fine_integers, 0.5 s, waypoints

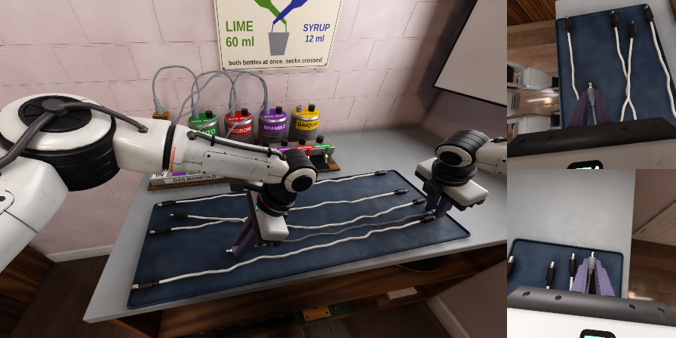R 434 -576 22, 3 -43 -90, -100 -8 0, 16. L 384 1 23, -3 42 -91, 100 8 0, 16. Base. Camera 154 -9 470, 76 -8 -65, -11 -99 0
43363,-57644,2245,20583,-19039,4650,1585,38372,100,2253,-18894,-20561,-4207,1595,0,0,0

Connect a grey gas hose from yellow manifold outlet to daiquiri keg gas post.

43392,-57357,3264,20636,-19100,4587,25,38446,-112,3355,-18891,-20559,-4207,26,-15,-5,1
